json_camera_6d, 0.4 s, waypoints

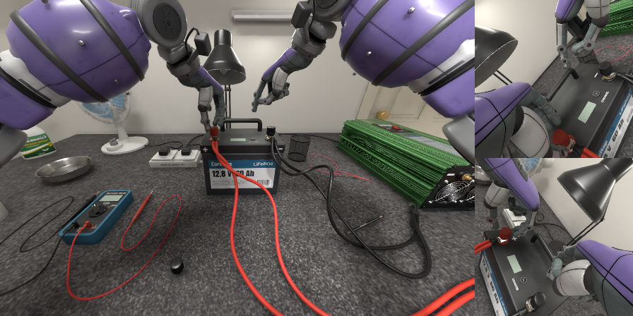R 94 -120 407, 3 89 45, -55 -37 75, 0, tips 33 78 94, 29 110 121, 5 41 64, -10 37 59. L -65 -91 420, 0 87 49, -44 44 -78, 30, tips 15 -24 124, 23 -70 126, 6 -69 125, -10 -40 66. Base. Head 0 29. Camera 346, 0 -88 -48
{"right": {"position": [0.094, -0.120, 0.407], "rotation": [-0.834, 0.269, -0.482, -0.551, -0.366, 0.750], "gripper": 0.000, "thumb": [0.033, 0.078, 0.094], "index": [0.029, 0.110, 0.121], "middle": [0.005, 0.041, 0.064], "ring": [-0.010, 0.037, 0.059]}, "left": {"position": [-0.065, -0.091, 0.420], "rotation": [0.896, 0.217, -0.386, -0.443, 0.437, -0.783], "gripper": 0.030, "thumb": [0.015, -0.024, 0.124], "index": [0.023, -0.070, 0.126], "middle": [0.006, -0.069, 0.125], "ring": [-0.010, -0.040, 0.066]}, "base": [0.000, 0.000, 0.000], "head": [0.000, 0.498]}

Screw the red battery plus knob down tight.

{"right": {"position": [0.094, -0.120, 0.408], "rotation": [-0.835, 0.269, -0.481, -0.550, -0.367, 0.750], "gripper": 0.000, "thumb": [0.033, 0.078, 0.095], "index": [0.029, 0.109, 0.121], "middle": [0.005, 0.041, 0.064], "ring": [-0.010, 0.037, 0.058]}, "left": {"position": [-0.063, -0.095, 0.418], "rotation": [0.999, -0.016, 0.036, 0.039, 0.486, -0.873], "gripper": 0.030, "thumb": [0.016, -0.024, 0.124], "index": [0.023, -0.070, 0.126], "middle": [0.006, -0.069, 0.125], "ring": [-0.010, -0.040, 0.066]}, "base": [0.000, 0.000, 0.000], "head": [0.000, 0.498]}
